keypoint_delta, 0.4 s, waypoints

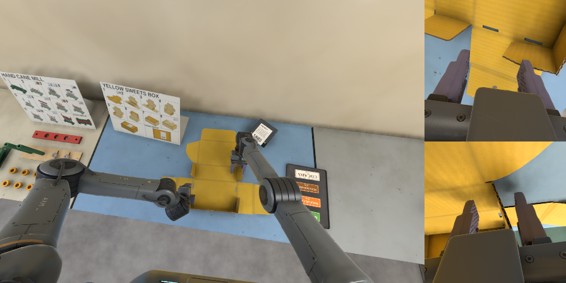R 137 918 185, -7 82 -57, 100 4 -8, 48. L -117 839 65, 3 95 32, -8 32 -94, 63. Base. Camera 944, 0 93 36, 100 0 0

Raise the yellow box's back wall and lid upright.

R500501499540500497461497503 L500501499500500502500500502 B500500500
